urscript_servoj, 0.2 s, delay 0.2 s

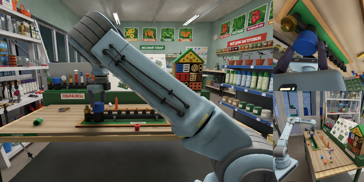R joints -29 51 -67 82 19 93 94, 628 -56 112, 1 0 -100, 32 -95 1, 62. Torso joints 448. Base. Camera 42 324 288, 67 -72 -18, -73 -69 0
servoj([-0.5119, 0.8887, -1.1752, 1.4239, 0.3361, 1.6240, 1.6393])
rq_move(36)
set_torso([0.448])
set_base([0.000, 0.000, 0.0000])

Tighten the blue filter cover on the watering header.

servoj([-0.4314, 0.8208, -0.9656, 1.3513, 0.2190, 1.5542, 1.1774])
